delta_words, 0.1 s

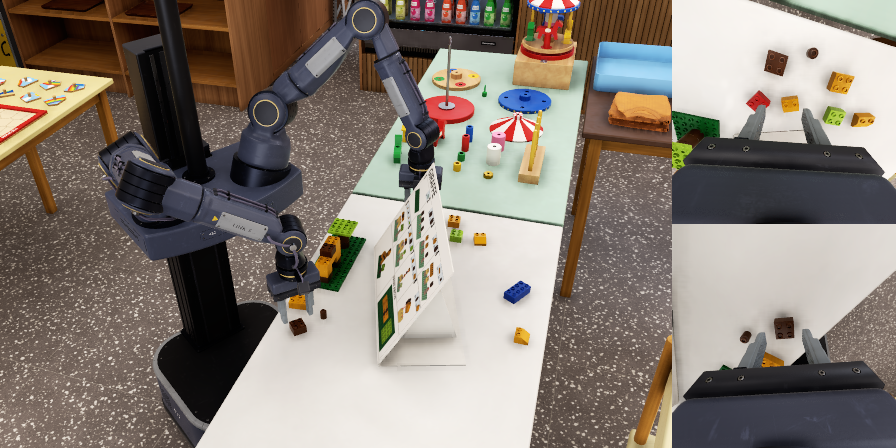R -140 1064 1141, 0 100 -1, -91 0 -42, 52. L 178 1041 1519, -1 100 0, 98 1 -19, 52. Base. Camera 1118, -3 58 81, 100 5 0

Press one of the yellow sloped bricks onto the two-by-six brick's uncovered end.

R right 0 L right 47 down 8 near 16 ccw 2 B500500500
